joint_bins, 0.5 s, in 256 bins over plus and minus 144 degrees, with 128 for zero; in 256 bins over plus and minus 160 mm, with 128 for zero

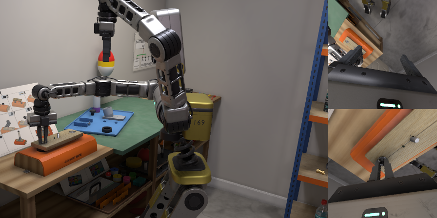R joints 92 0 -90 40 -89 91 102, 578 -27 114, -1 0 -100, -88 -48 0, 12. L joints 168 22 -124 74 155 -115 44, 308 147 514, 0 0 -100, 0 100 0, 110. Torso joints 406. Base. Camera 241 1430 696, -11 -95 -28, -99 10 7

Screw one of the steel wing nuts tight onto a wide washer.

128 128 128 128 128 128 131 74 128 128 128 128 128 128 128 255 128 128 128 128
